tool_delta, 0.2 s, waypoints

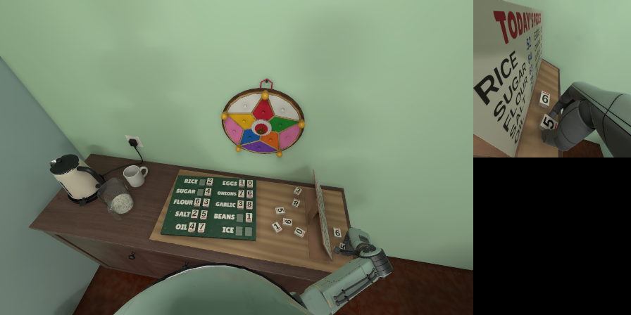R 464 933 311, 0 100 0, 43 0 90, 14, tips 20 33 149, 21 79 150, 8 52 89, -13 49 80. Base. Head -16 49. Camera 968, 0 75 66, 100 0 0

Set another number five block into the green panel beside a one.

R500500485500500499486t501514496i502486497m500499493r500500494 B500500500
